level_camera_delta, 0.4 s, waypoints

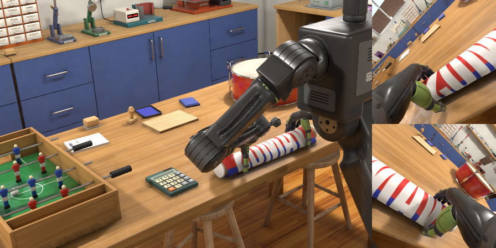R 363 819 1765, -6 99 8, -57 -10 82, 83, tips 15 -2 124, 21 96 126, 4 96 126, -13 96 122, -28 96 106. L 116 819 1586, -8 99 8, 58 11 -81, 83, tips 15 2 125, 21 -96 125, 4 -96 125, -13 -96 121, -28 -97 106. Base. Camera 851, -2 39 92, 100 6 0

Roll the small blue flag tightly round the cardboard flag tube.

R500496499523500517501t500500500i499500499m500500500r500499500l500500500 L500496499524500517501t500500500m500500500r500500500l500500500 B500500500
